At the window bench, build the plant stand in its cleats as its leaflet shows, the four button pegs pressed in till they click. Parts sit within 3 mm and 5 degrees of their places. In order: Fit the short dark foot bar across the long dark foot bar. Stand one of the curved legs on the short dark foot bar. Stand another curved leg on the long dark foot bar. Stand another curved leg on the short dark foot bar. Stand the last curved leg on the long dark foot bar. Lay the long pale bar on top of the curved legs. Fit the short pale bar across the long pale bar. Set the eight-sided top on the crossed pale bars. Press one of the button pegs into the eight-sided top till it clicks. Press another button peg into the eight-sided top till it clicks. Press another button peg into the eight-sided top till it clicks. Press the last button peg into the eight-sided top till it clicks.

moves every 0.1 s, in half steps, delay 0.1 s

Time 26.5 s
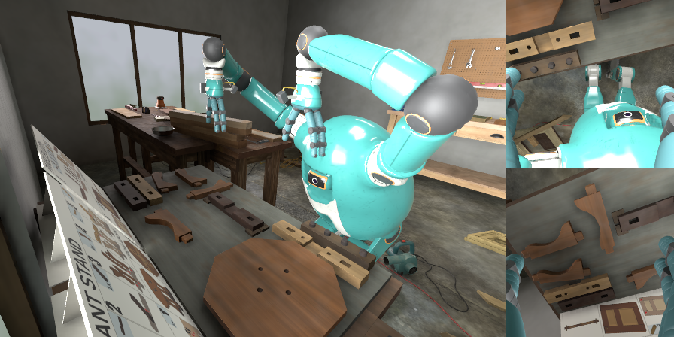C521 R466545470500600500542500409126t500425646i512574647m488574647e485510538 L531543410500600500458500591126t500575645i512426647m488426647e573509354

hold
R500494500e492508498 L500494500e490504497
R502480501e481514494 L502482501e476508497
R502466501499500502500e476510490 L502468501e470502497
R500454500e479500485 L502454501499500502500e468492501
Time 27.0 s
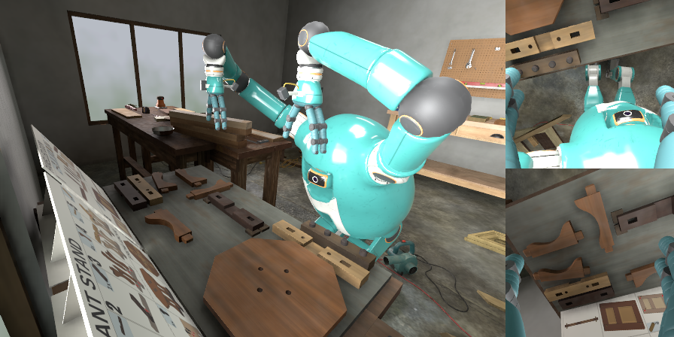C521 R467540471499600500542500409126t500425646i512574647m488574647e482511537 L532538410500600500458500591126t500575645i512426647m488426647e569509353

R502444501e486486483 L502444501e471484506
R502446501e497472489 L502448501e479476508
R500456500e503462497 L500458500e487472507
R500460500e506460500 L500460500e494468505
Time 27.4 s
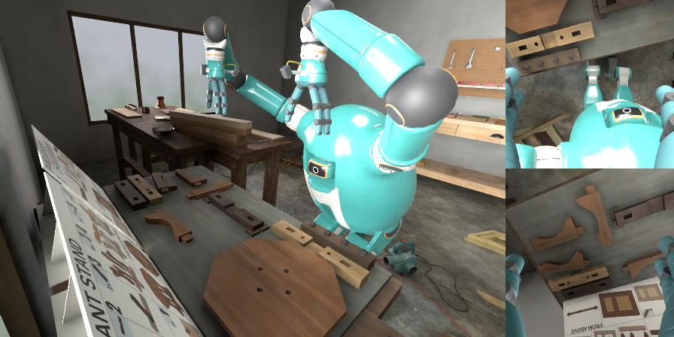C521 R467528471499600500542500409126t500425646i512574647m488574647e480506535 L532527411499600500458500591126t500575645i512426647m488426647e564505354

R500456500e508456500 L500456500e503460505
R500456500e509456499 L500456500e509454505
R501462498e508458500 L500462500e509458505
R499476497e508464502 L496474499e510464501
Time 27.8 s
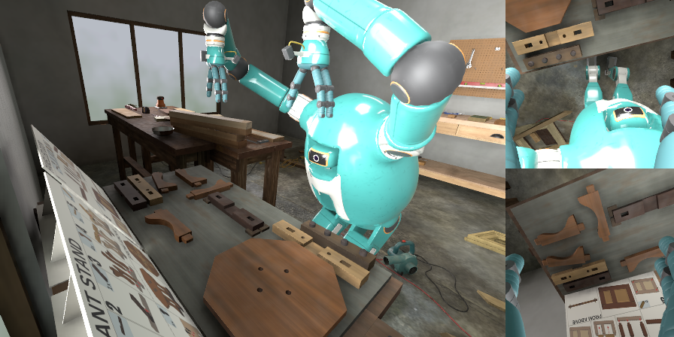C521 R467519471499600500542500409126t500425646i512574647m488574647e482496534 L532517411499600500458500591126t500575645i512426647m488426647e566495355

R494494498501500498500e505480504 L494490498501500498500e506480500
R496506499 L496504499
R498508499
hold
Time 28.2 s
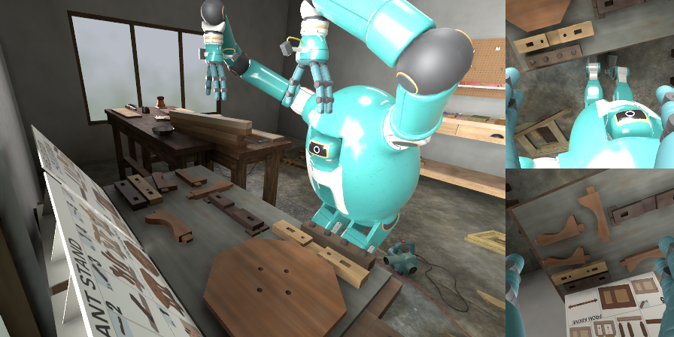C521 R466519470500600501542500409126t500425646i512574647m488574647e483494535 L531517410500600500458500591126t500575645i512426647m488426647e566493355

L502494501
hold
B500499501
B501495504
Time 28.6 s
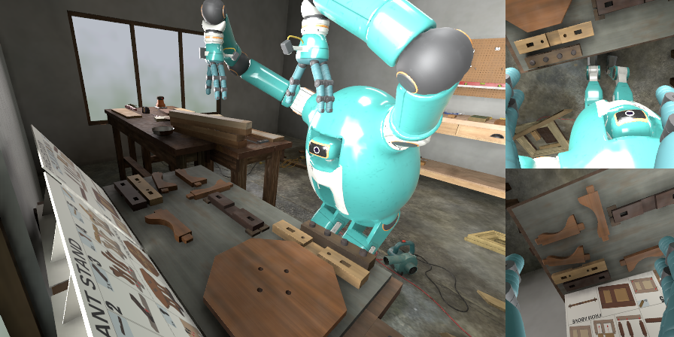C521 R466518470500600500542500409126t500425646i512574647m488574647e483493535 L532517410500600500458500591126t500575645i512426647m488426647e567493355

B503489509
B505483514
B506478517
B507475520
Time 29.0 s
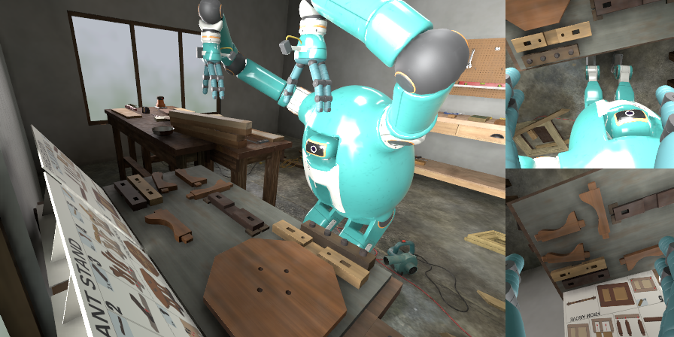C521 R462518471500600500545500411126t500425646i512574647m488574647e476493536 L530517413500600500455500589126t500575645i512426647m488426647e567493359

B508472523
B509469526
B509466528
B510465529
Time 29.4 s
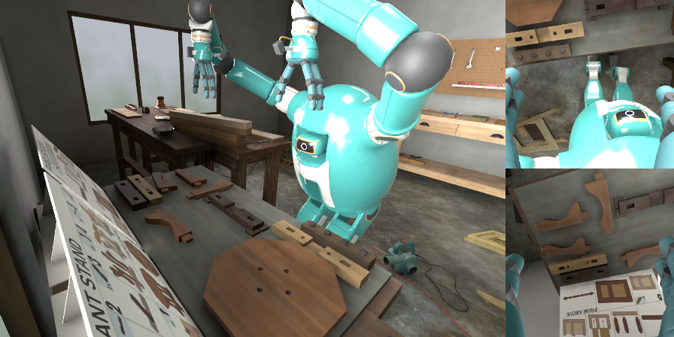C521 R454518471500600500552500415126t500425646i512574647m488574647e462493537 L526517419500600500448500585126t500575645i512426647m488426647e567493368

B510465529
B510465529
B510466528
B509468526
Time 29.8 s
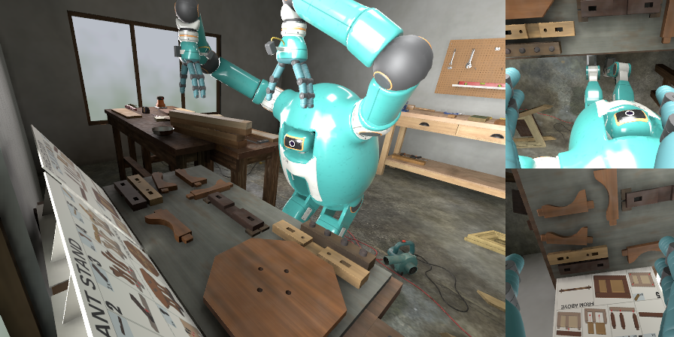C521 R444518470500600500559500420126t500425646i512574647m488574647e447493536 L520517425500600500440500580126t500575645i512426647m488426647e566493378

B508471524
B507475521
B506478517
B504483513
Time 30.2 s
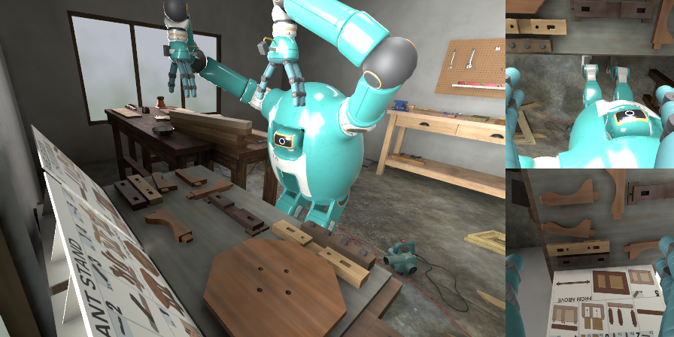C521 R437518469500600500565500424126t500425646i512574647m488574647e436493536 L516517429500600500435500576126t500575645i512426647m488426647e565493385

B503488510
B502494506
hold
hold
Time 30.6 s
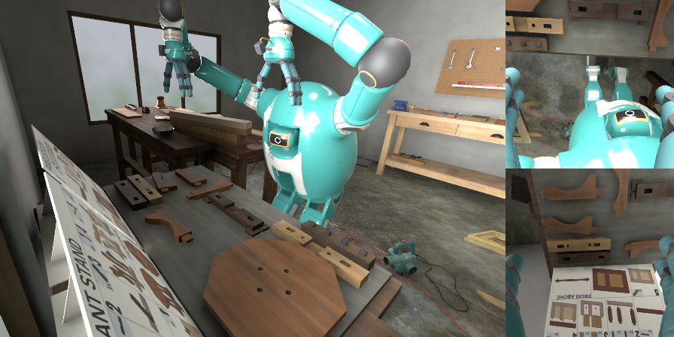C521 R435518469500600500566500425126t500425646i512574647m488574647e432493535 L515517430500600500434500575126t500575645i512426647m488426647e564493387

hold
hold
hold
hold
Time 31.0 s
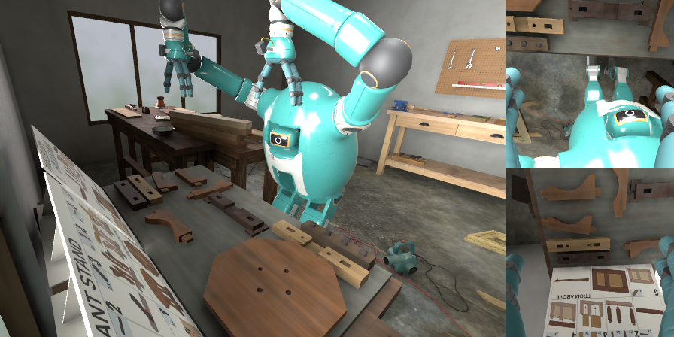C521 R435518469500600500566500425126t500425646i512574647m488574647e432493535 L515516430500600500434500575126t500575645i512426647m488426647e564493387

hold
R484518483500518500500t500507500i500493500m500493500e504494495 L496508472e522498496
R465540464500538500500t500512500i500488500m500488500e509488486 L489516440e545496491
R451556447500550500500t500511500i500489500m500489500e506496473 L486522416e553496491
R443564440500558500500t500509499i500490499m500490499e502512459 L484528403e556494494
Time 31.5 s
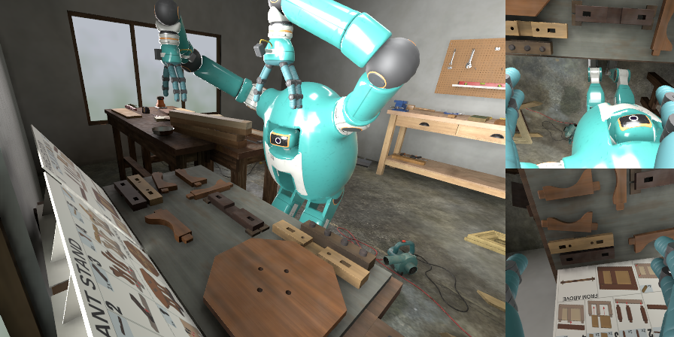C521 R430524464500600501551500414114t500434646i512565647m488565647e434492532 L513519422500600500434500575126t500575645i512426647m488426647e572492386

R441576440500560500500t500507500i500489500m500489500e499528449 L483536399e547494498
R443578440497558501500t500506500i500489500m500489500e500534448 L483540400499498502500e533504496
R446580444497556501500t500506500i500488500m500488500e501536448 L482540402e516518490
R450584447499556502500t500506500i500489500m500489500 L484546403e506526487
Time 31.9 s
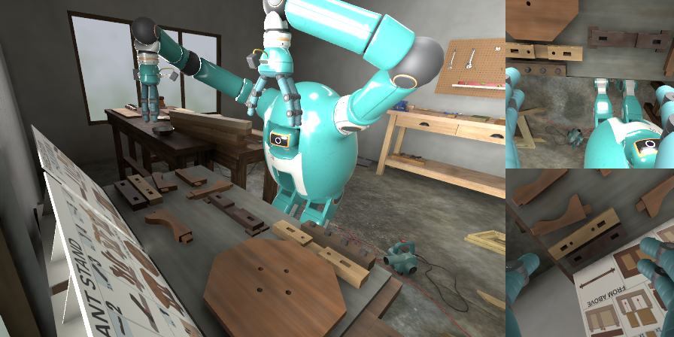C521 R418541450501600500508500400093t500442646i512552647m488552647e434499520 L510527399500600500433500574126t500575645i512426647m488426647e579494385

R453588450499556502500t500507500i500489500m500489500 L483548405e502528488
R457594455497556501500t500508500i500489500m500489500 L485548407e497524491
R461598463497556501500t500509500i500495500m500495500 L488540425
R466600467500556500500t500509500i500495500m500495500 L489530446
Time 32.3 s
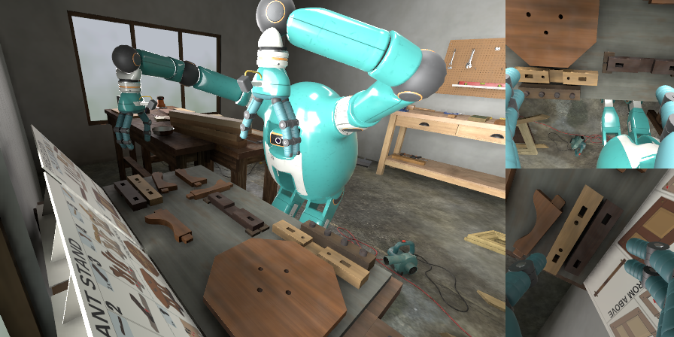C521 R408561440500600500465500406072t500451646i512540647m488540647e435510508 L507538378500600501433500574126t500575645i512426647m488426647e579499382

R477604474500554500500t500509500 L494518473
R483604480499550502500t500504500i500499500m500499500 L499506491
R488586490497540501500t500507499i500492499m500492499
R495562496498526499500t500503500i500499500m500499500
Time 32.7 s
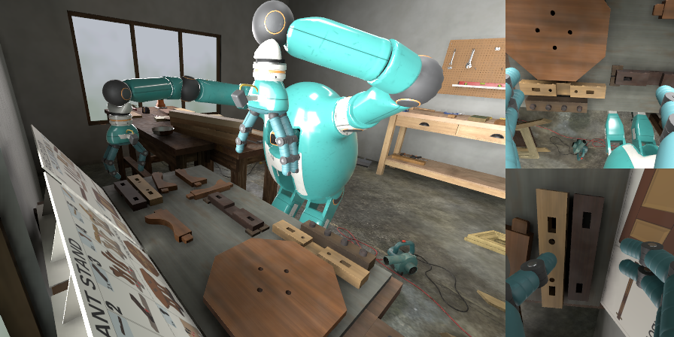C521 R403584435500600501432501427061t500459646i512537647m488537647e437523501 L506541373500600500433500575126t500575645i512426647m488426647e578500382

R499530497500512500500t500508499i500494499m500494499
R501510498500504500500t500501500i500502500m500502500
Ri500502500m500502500
hold
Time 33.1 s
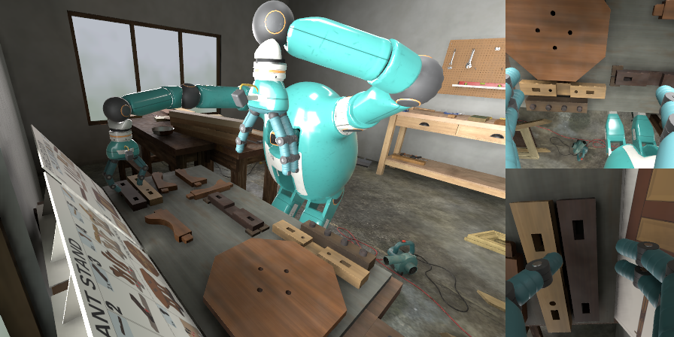C521 R402590434500600500425500434052t500465645i512533646m488533646e437525500 L506541373500600500433500575126t500575645i512426647m488426647e578500382

R501502503
R501520503
R503536503
R504542501499498502500
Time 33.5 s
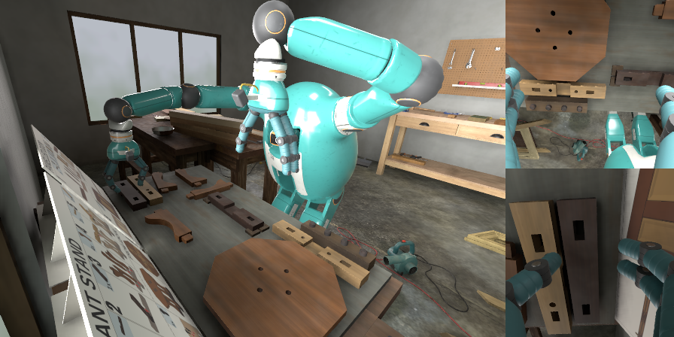C521 R403593435500600500425500433055t500463645i512535646m488535646e437527501 L506541373500600500433500575126t500575645i512426647m488426647e578500382

R502538501
R500530500
R497522497
R494518494
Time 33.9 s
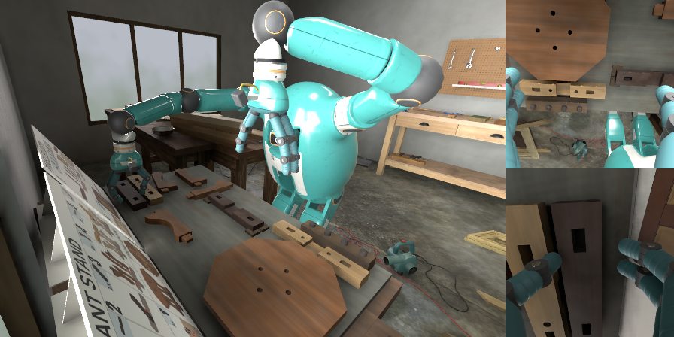C521 R403600435500600500426499433055t500463645i512535646m488535646e437531501 L506541373500600500433500575126t500575645i512426647m488426647e578500382

R492514491
R494506494
R498502499
hold
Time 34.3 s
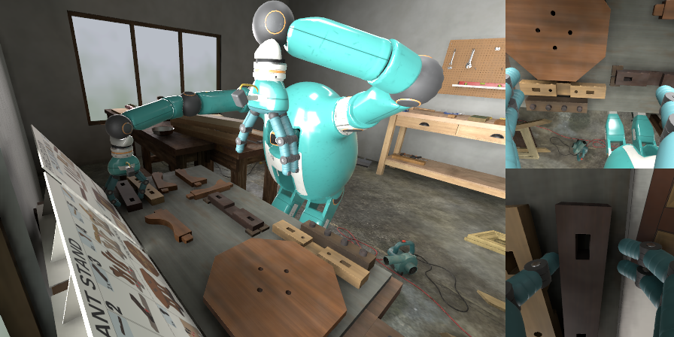C521 R402602434500600500426500433056t500463645i512535646m488535646e439533498 L506541373500600500433500575126t500575645i512426647m488426647e578500382

hold
Rt500504500i500496500m500496500
Rt500512500i500489500m500489500
Rt500508499i500494499m500494499
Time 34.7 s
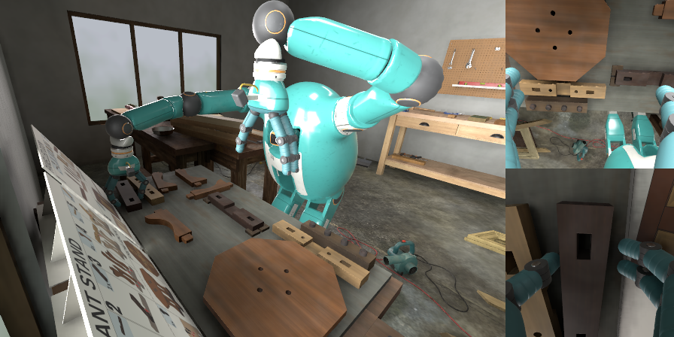C521 R402602434500600500426499433053t500464645i512534646m488534646e439533498 L506541373500600500433500575126t500575645i512426647m488426647e578500382

Rt500518495i500487497m500487497
Rt500527489i500480494m500481494
Rt500529487i500476492m500479493
R500494500t500532486i500471490m500474491
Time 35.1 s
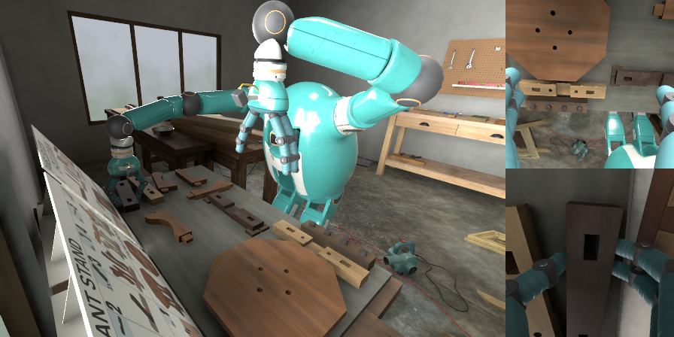C521 R402602434499600500426499433039t500472644i512529646m488527645e439533498 L506541373500600500433500575126t500575645i512426647m488426647e578500382

R502468501500496500500t500531487
R510442501500488500500
R538440499500472500500e485450529
R568452502500458500500
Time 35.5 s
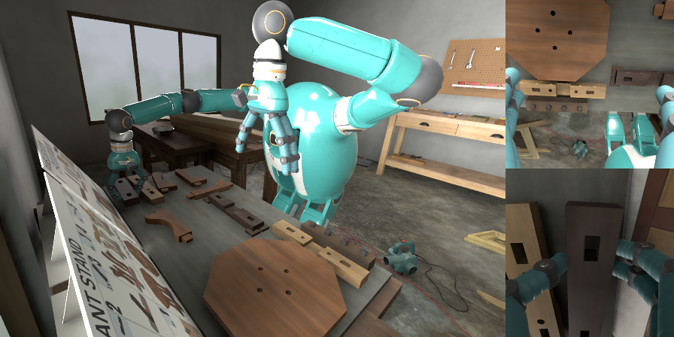C521 R403594434499600499431499428038t500473644i512529646m488526646e436526502 L506541373500600500433500575126t500575645i512426647m488426647e578500382

R591462503501452503500
R610470503501448503500
R618478503500450500500
R625482503500450500500e500474508
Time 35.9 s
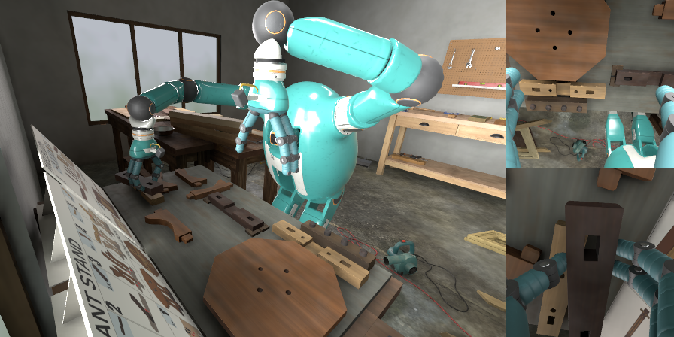C521 R425587434498600499462498407038t500473644i512529646m488526646e433519509 L506541373500600500433500575126t500575645i512426647m488426647e578500382

R625488503502452501500e506478494
R627492502502454501500e511484485
R627498502502452501500e516488476
R627498502499452502500
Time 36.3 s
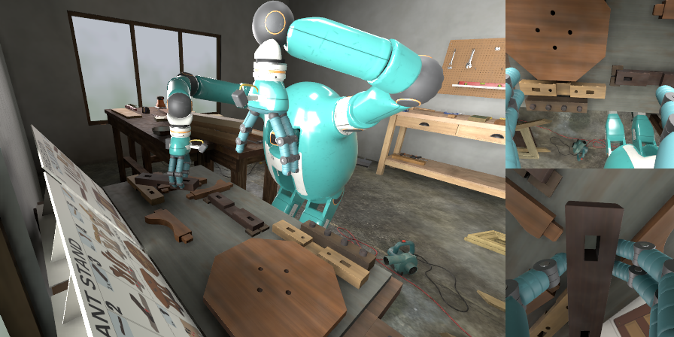C521 R453584435498600498498498400038t500473644i512529646m488526646e435515506 L506541373500600500433500575126t500575645i512426647m488426647e578500382

R627504504501452503500
R623508502501452503500
R623514502501448503500
R620524504501442503500e543506442
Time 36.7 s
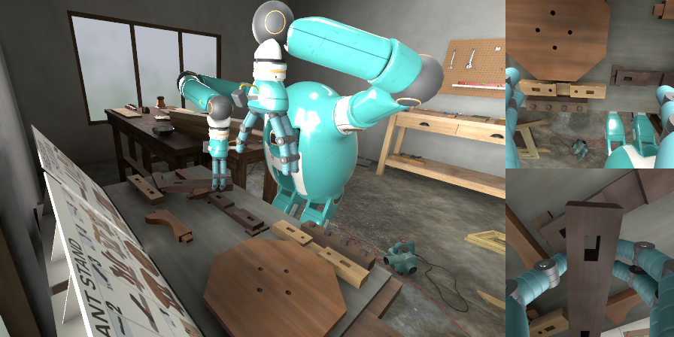C521 R480585436496600497535499406038t500473644i512529646m488526646e442515496 L506541373500600500433500575126t500575645i512426647m488426647e578500382

R597534503501446503500e541514448
R554538500500462500500e524520470
R519530500500480500500
R504516501
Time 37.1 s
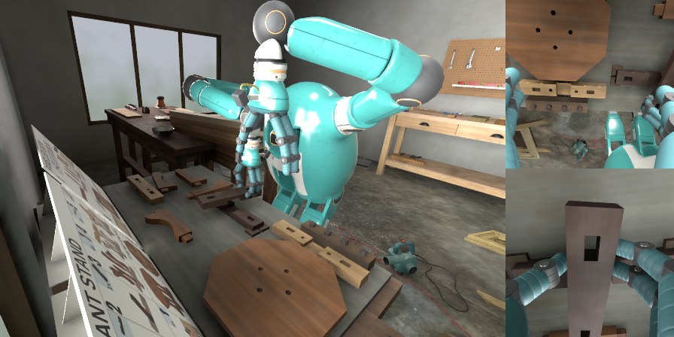C521 R498593436496600497565500424038t500473644i512529646m488526646e448518488 L506541373500600500433500575126t500575645i512426647m488426647e578500382

R500504500
hold
hold
R497508501486486498500
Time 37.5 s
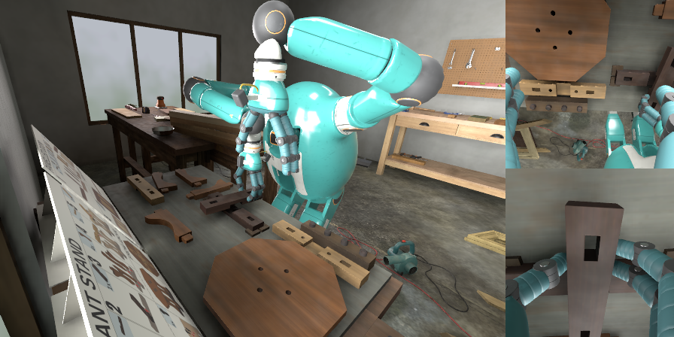C521 R498594436496600497566500425038t500473644i512529646m488526646e448519488 L506541373500600500433500575126t500575645i512426647m488426647e578500382

R499518502474476496500
R501518503482484498500
R502514501
R503514499
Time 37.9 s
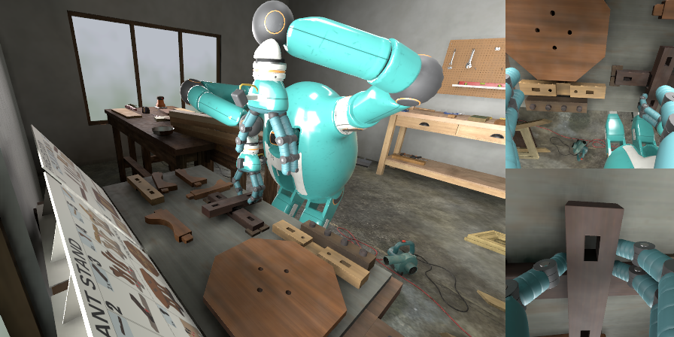C521 R498598436499599484574490434038t500473644i512529646m488526646e444521492 L506541373500600500433500575126t500575645i512426647m488426647e578500382

R502512501500500500500
R497508501
R496504501
R494502498
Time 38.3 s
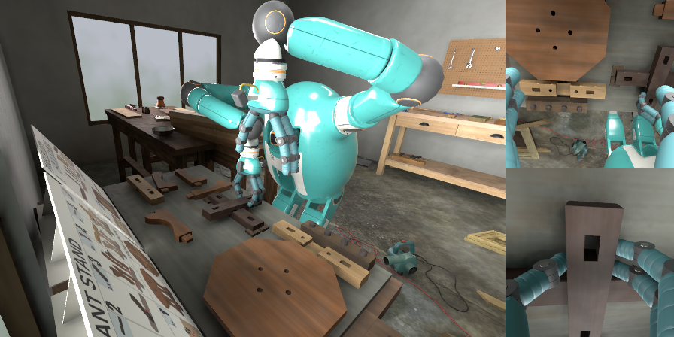C521 R498600436499599484574490434038t500473644i512529646m488526646e444523492 L506541373500600500433500575126t500575645i512426647m488426647e578500382

R494500498
R494502498504500501500
R497504497506500500500
R499506496508500500500
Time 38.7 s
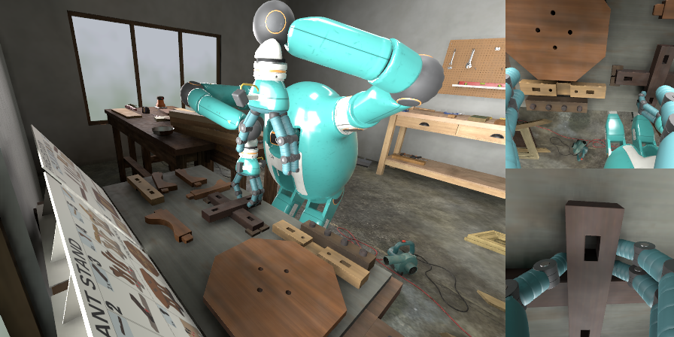C521 R498600436499599487574492434038t500473644i512529646m488526646e444523492 L506541373500600500433500575126t500575645i512426647m488426647e578500382

R501504496510500501500
R501502498506500500500
hold
hold
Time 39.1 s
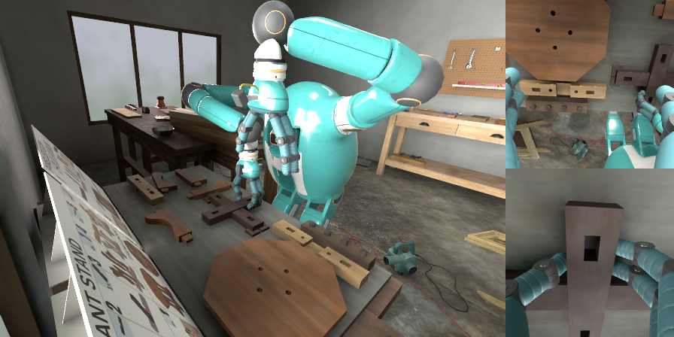C521 R498601436500600492574495433038t500473644i512529646m488526646e446524490 L506541373500600500433500575126t500575645i512426647m488426647e578500382

Rt500530488i500471490m500474490
R500500500
R500504500
R500510500501500503500
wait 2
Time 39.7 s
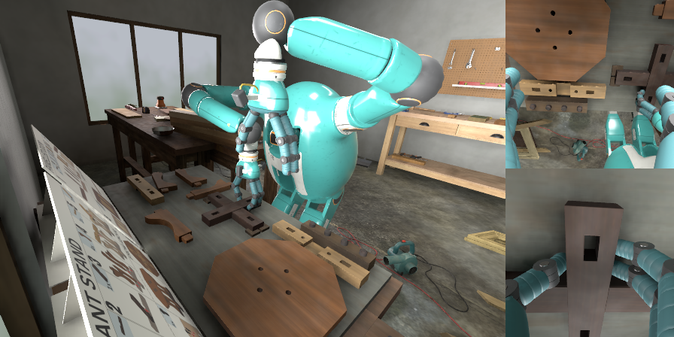C521 R498602436499600492574496433038t500472644i512529646m488526646e446524489 L506541373500600500433500575126t500575645i512426647m488426647e578500382

hold
Rt500516495i500485496m500486496 Lt500492500i500509500m500509500
Rt500499500i500499500m500499500 L495502503500502500500t500488500i500512500m500512500
Rt500499500i500501500m500501500 L474510515499516497500t500489500i500511500m500511500
Rt500498500i500503500m500503500 L449520528495534494500t500491499i500511499m500511499
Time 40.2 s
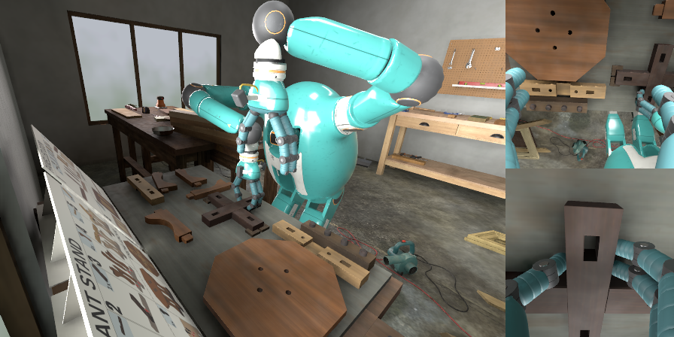C521 R498602436499600493574496433041t500470644i512529646m488527646e446524489 L505541374500600500435500576113t500566646i512436647m488436647e576500382

R498500499t500498500i500504500m500504500 L424530541492546493500t500493500i500511500m500511500
R500492500t500494500i500506500m500508500 L410536547492552493500t500494500i500511500m500511500
R500462500t500493501 L409540551494554492500t500494500i500512500m500512500
R495432503t500495501i500503501e495454511 L411544550495554490500t500493500i500512500m500512500
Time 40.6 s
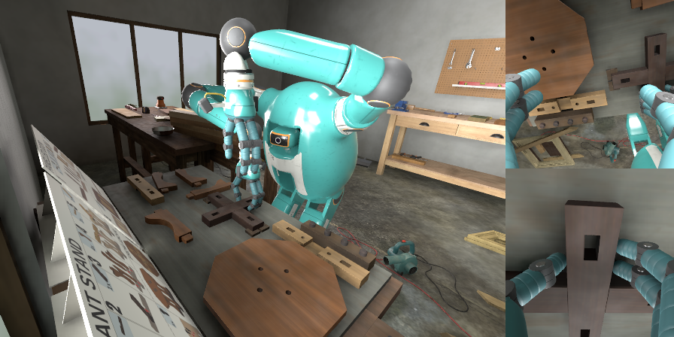C521 R498601436499600493574496433049t500467644i512534646m488532646e446523490 L488548383505600494466507594092t500558646i512448647m488448647e556503385

R478410510503502499500m500503501e485440527 L409546549495554490500t500493500i500512500m500512500
R455402517 L411550550495554490500t500492500i500512500m500512500
R432410525503500499500 L414554549495554490500t500491500i500512500m500512500
R414428534504500499500 L417564545495554488500t500491500i500512500m500512500
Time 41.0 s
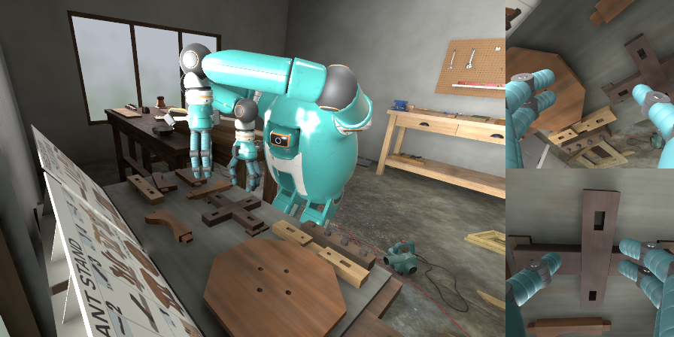C521 R491581438499600493574496433056t500463645i512536647m488537647e441511499 L469559394509599488508511599070t500549646i512462647m488462647e534509396

R400442538 L422570543496554486500t500491500i500505500m500505500
R396454539503500499500 L429576539497556484500t500491500i500505500m500505500
R393460540504500499500e470484577 L440586532498558485500t500488500i500503500m500503500
R393464542e478484573 L455592524498554485500t500492500i500501500m500501500
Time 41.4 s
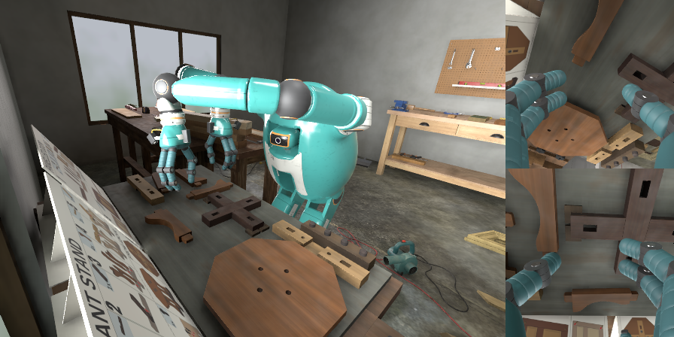C521 R468569447500600496574497432056t500463645i512536647m488537647e432507517 L452576402514597481550510586051t500538646i512470647m488470647e517519411

R393468540504500501500e480492571 L475580513500542487500t500492498i500508498m500508498
R391472542e484496566 L490562505499530491500t500497500i500501500m500501500
R391474542502500501500e488498559 L496532501499514496500t500492498i500506499m500506499
R393476540503500499500e492500548 L500512500501504498500t500483495i500511497m500511497
